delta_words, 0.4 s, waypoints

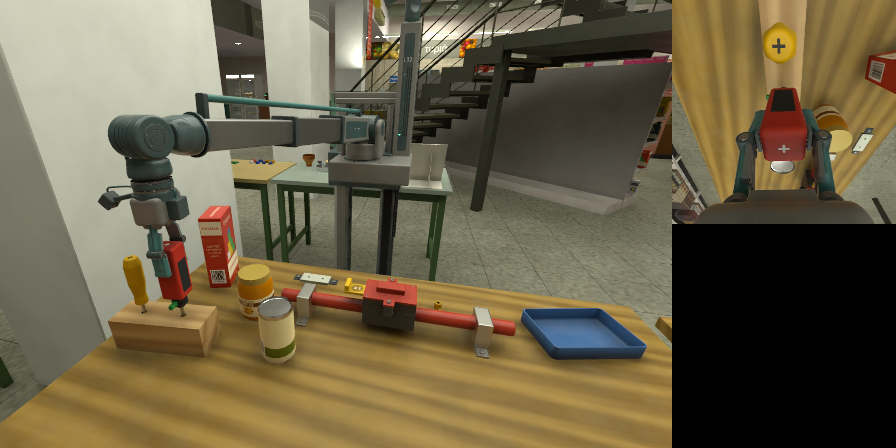R -309 295 520, 1 100 -2, 10 2 100, 41. Base. Camera 485, 0 39 92, 100 0 0

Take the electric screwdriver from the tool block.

R right 7 up 83 away 2 tipaway 0 close 10
